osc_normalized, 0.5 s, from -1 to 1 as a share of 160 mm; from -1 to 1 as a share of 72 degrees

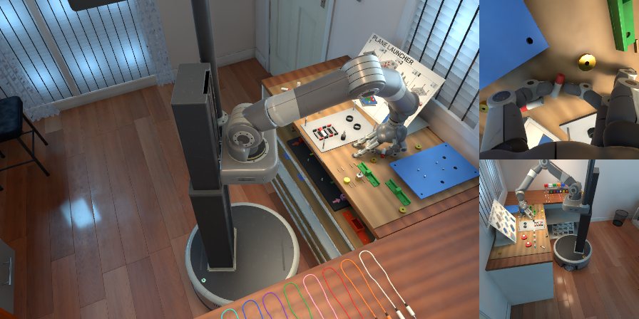R 621 148 815, -2 1 -100, -98 17 2, 17, tips 0 -23 157, 30 113 166, 0 18 159, -30 113 167. Base. Camera 85 -848 1955, -5 65 -76, 100 1 -5

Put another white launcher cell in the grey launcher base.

[0.000, 0.000, 0.000, 0.000, 0.000, 0.000, 0.89, 0.000, 0.011, 0.004, 0.000, 0.042, -0.032, 0.000, -0.023, 0.007, 0.000, 0.052, -0.047, 0.000, 0.000, 0.000]
